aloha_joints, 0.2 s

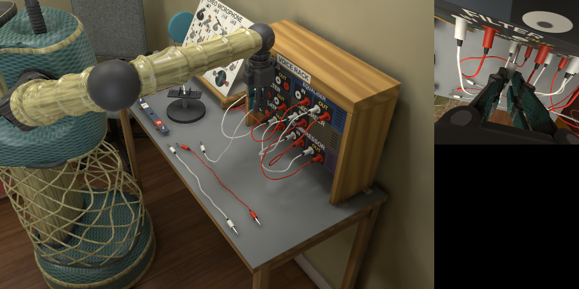R joints 123 29 64 94 -62 -80 17, 771 -66 1029, 1 1 -100, 63 -77 0, 13. Torso joints 529. Camera 834 -1209 1827, -13 75 -65, 99 15 -3
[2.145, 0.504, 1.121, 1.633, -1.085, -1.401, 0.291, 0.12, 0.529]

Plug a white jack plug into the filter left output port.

[2.137, 0.490, 1.118, 1.618, -1.086, -1.394, 0.287, 0.00, 0.529]
